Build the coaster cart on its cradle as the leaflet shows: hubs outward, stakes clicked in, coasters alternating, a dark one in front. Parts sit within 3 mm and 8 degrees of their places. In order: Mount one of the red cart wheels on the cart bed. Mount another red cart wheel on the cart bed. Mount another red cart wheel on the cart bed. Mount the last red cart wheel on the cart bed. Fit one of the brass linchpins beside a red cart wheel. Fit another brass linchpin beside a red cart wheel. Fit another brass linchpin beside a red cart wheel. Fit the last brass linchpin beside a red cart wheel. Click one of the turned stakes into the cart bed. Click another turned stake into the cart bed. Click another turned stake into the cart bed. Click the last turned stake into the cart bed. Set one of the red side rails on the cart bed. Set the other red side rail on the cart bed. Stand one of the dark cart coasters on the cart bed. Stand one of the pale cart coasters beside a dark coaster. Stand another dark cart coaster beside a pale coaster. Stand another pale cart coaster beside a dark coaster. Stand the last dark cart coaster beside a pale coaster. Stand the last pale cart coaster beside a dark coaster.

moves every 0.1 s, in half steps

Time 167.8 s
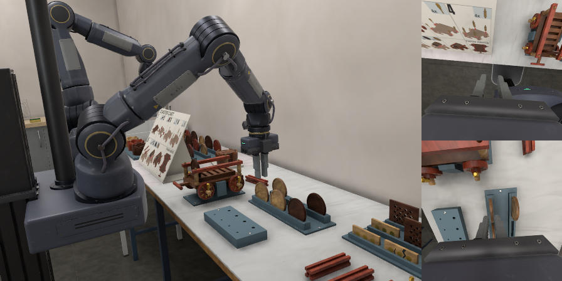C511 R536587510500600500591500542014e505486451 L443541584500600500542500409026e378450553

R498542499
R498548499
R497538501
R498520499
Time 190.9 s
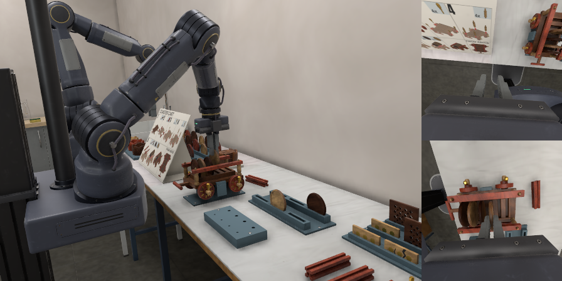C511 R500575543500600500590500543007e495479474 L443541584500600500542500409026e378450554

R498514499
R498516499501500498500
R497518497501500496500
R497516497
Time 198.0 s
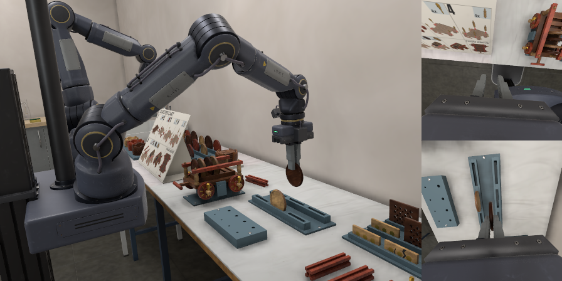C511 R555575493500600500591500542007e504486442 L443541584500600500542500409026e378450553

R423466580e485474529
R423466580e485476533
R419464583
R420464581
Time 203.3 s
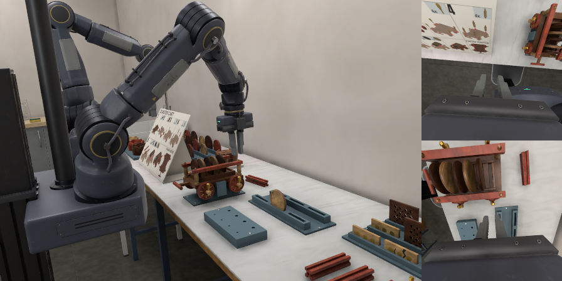C511 R521572523502600501591498542014e498477458 L443541584500600500542500409026e378450554

R561522412499500502500
R560522414
R560522414
R560524414
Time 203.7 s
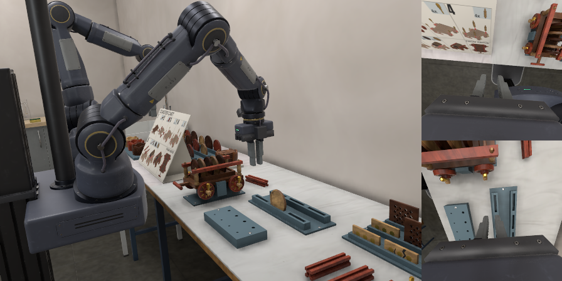C511 R534577506501600501591499542014e500479447 L443541584500600500542500409026e378450554

R558528415
R556534421497500501500
R542542441
R525544462
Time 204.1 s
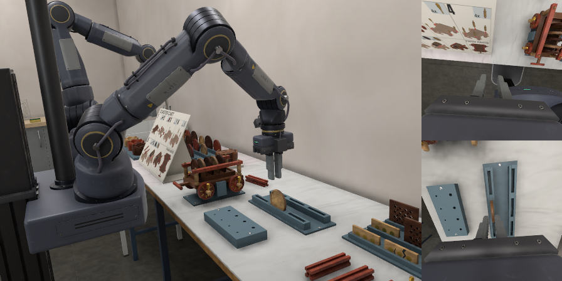C511 R544584492500600500591501543014e502483440 L443541584500600500542500409026e378450554

R509530482
hold
hold
hold
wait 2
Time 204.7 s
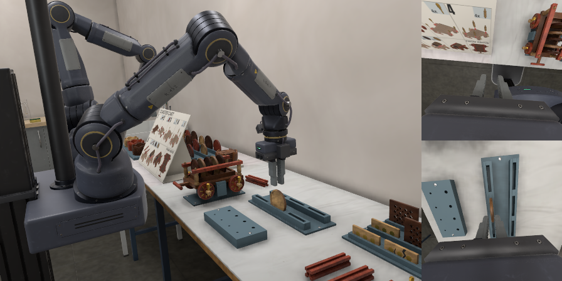C511 R545587490500600500591500542014e503485439 L443541584500600500542500409026e378450554

hold
R497498501
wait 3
R497520501500500500506
R497542501
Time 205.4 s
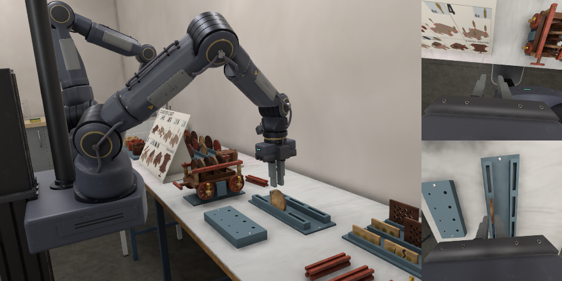C511 R544590491500600499591500542014e504486440 L443541584500600500542500409026e378450554

R499548502
R500538500
R498520499
hold
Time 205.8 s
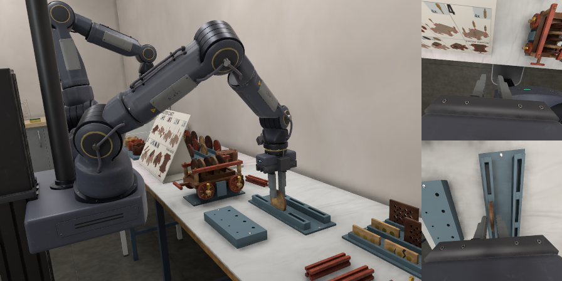C511 R545596491500600499591500542020e507490441 L443541584500600500542500409026e378450554

R498498499
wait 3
R498498499501500498480
hold
hold
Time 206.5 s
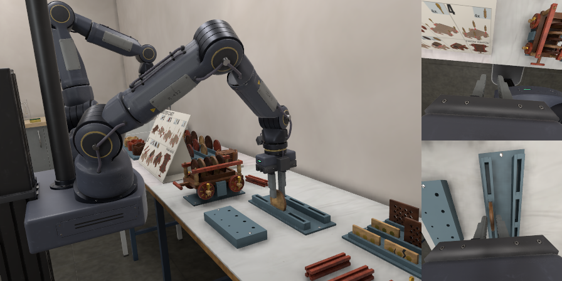C511 R545596491501600500591500542016e507490441 L443541584500600500542500409026e378450554

hold
hold
hold
R500486500
R500464500e492490488
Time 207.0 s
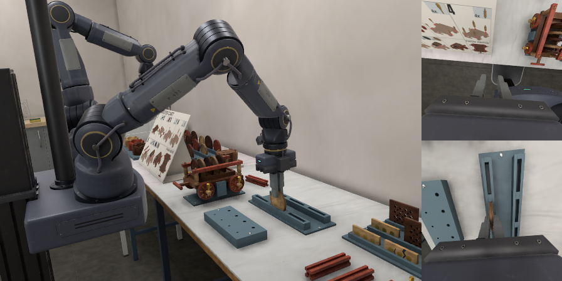C511 R544596491500600500591500542007e506489441 L443541584500600500542500409026e378450554

R496436505
R492418510
R480410531
R464420557
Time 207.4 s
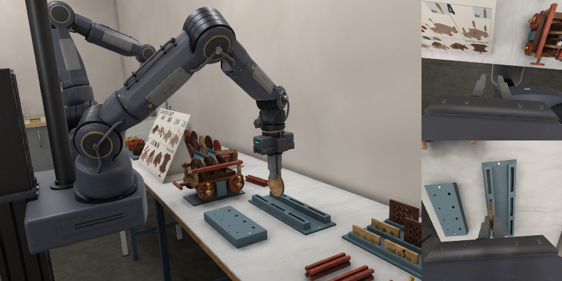C511 R544583492501600500591499542007e501483440 L443541584500600500542500409026e378450553

R453428579
R449436583499500502500
R448440587
R444448590
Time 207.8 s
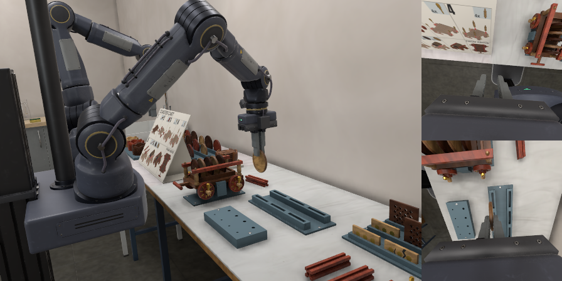C511 R535569508500600500591500542007e498477448 L443541584500600500542500409026e378450554

R444458592
R441468595
R439480599
R440492597e502514569
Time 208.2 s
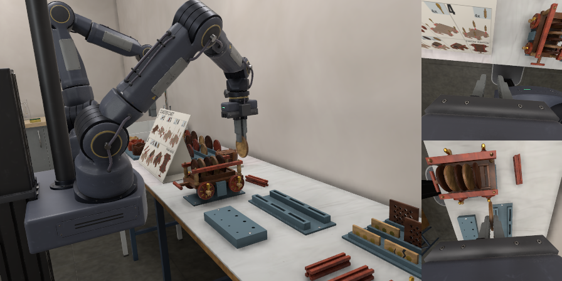C511 R522561530500600499591500542007e496476460 L443541584500600500542500409026e378450553

R443512594
R449538585
R461556564
R478562535
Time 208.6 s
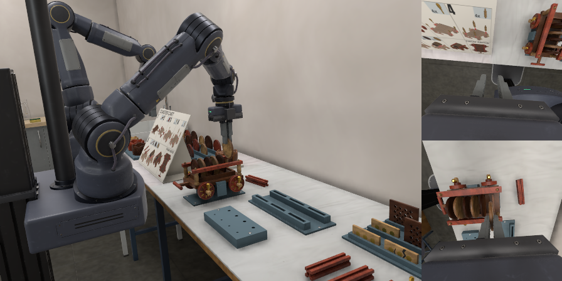C511 R511567547500600499591500542007e497481476 L443541584500600500542500409026e378450553

R493546508
hold
R500504496
hold
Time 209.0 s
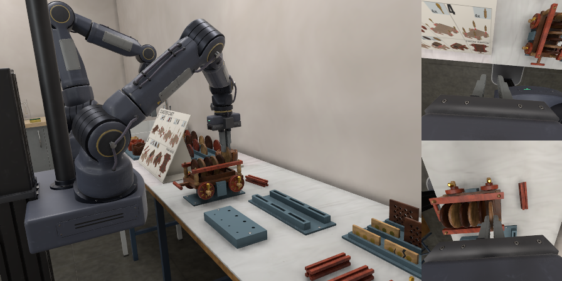C511 R511573548500600500591500542007e498484478 L443541584500600500542500409026e378450553

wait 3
R501498498
hold
hold
R499498497
hold
R497500497
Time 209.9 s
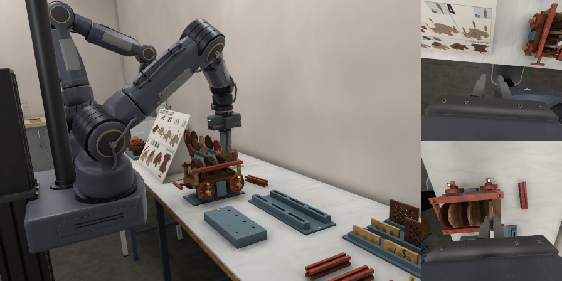C511 R511573548500600500591500542007e498484477 L443541584500600500542500409026e378450553

R496506499
R498512499501500498500
R498514499
R499514497
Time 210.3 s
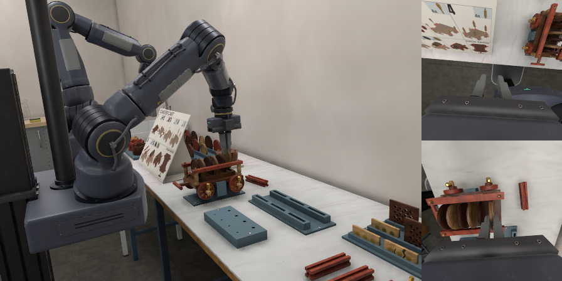C511 R511575548501600500591499542007e498484478 L443541584500600500542500409026e378450553

R497516497501500498500
R497518497501500496500
R495516496501500496500
R497510497503500497500
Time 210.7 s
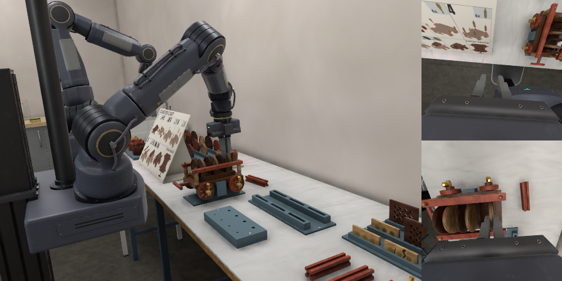C511 R510579548503600500591497542007e498485479 L443541584500600500542500409026e378450553

R497504497
hold
R498500499
hold
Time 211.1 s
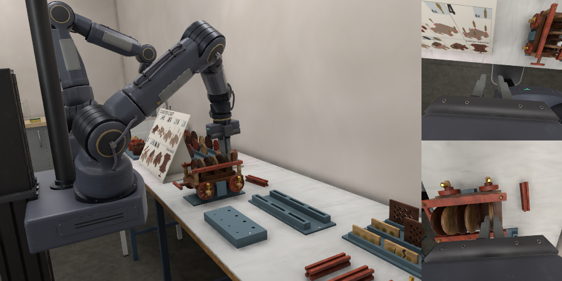C511 R510580548503600502591496542007e498485478 L443541584500600500542500409026e378450553

hold
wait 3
R498500499500500500510
R498500499500500500507
hold
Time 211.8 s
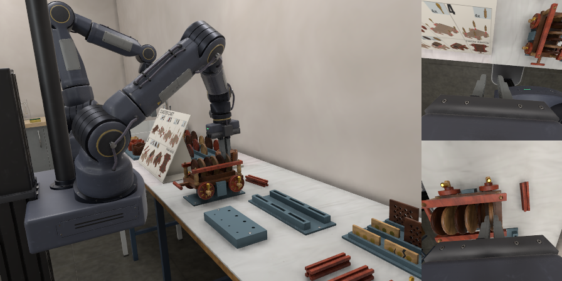C511 R510580548504600501591496542007e498485479 L443541584500600500542500409026e378450553

hold
hold
hold
R499488497
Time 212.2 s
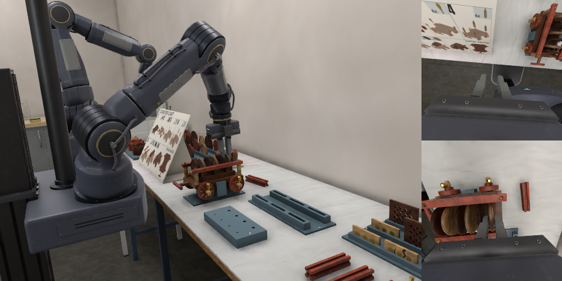C511 R510580548503600501591497542014e498485479 L443541584500600500542500409026e378450553

R499472497
R499448497500502500500
R498426495500506500500
R496424477500516500500
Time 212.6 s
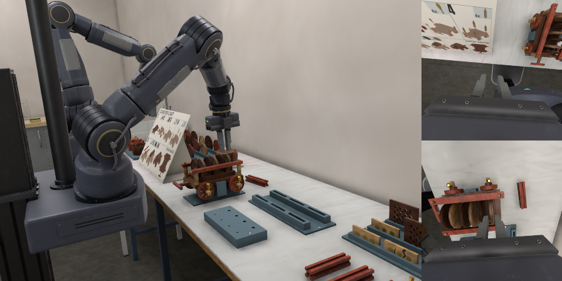C511 R510571548503600501591497541014e496481476 L443541584500600500542500409026e378450553

R493442450500530500500
R491466428499538502500e482462440
R490476419501540503500e481464433
R490478419501540503500e475464435
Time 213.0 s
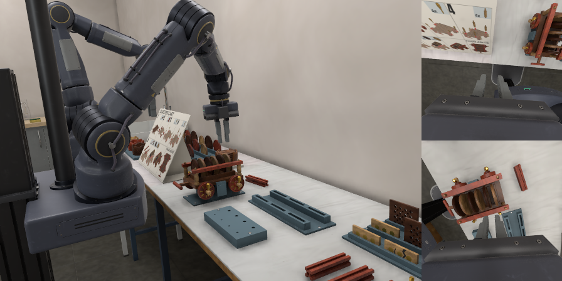C511 R509562536503600501598497518014e492472465 L443541584500600500542500409026e378450553

R489476421500540500500e470462439
R489476421500540500500
R489478421499540502500
R490478419499540502500
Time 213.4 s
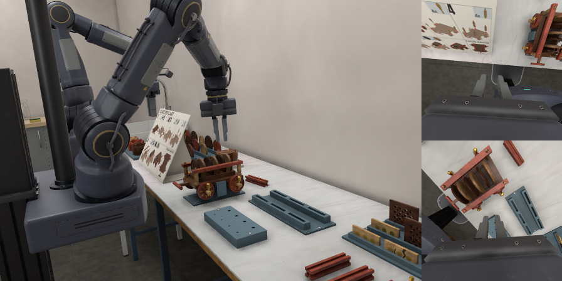C511 R507557519502600501599498489014e484464452 L443541584500600500542500409026e378450554

R489478421499540502500
R487478420500540500500
R488476419499540502500
R489476421499540502500
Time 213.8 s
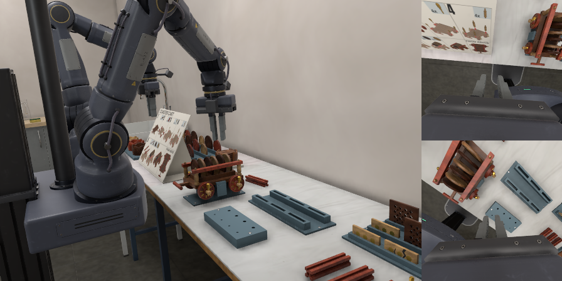C511 R505553503502600500592498461014e473459440 L443541584500600500542500409026e378450554

R490478419499540502500
R489478421500540500500
R489476421500540500500
R489476421499540502500
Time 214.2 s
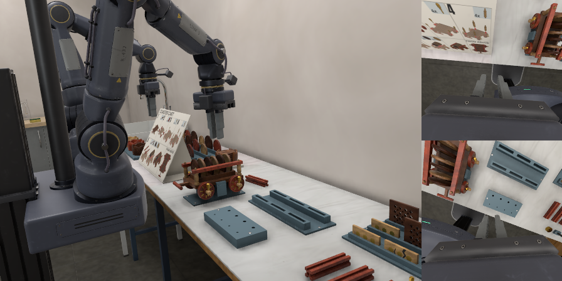C511 R503548487501600500577499437014e460455431 L443541584500600500542500409026e378450554

R487478420499540502500
R487478420500538500500
R489476421500540500500
R489478427499536502500
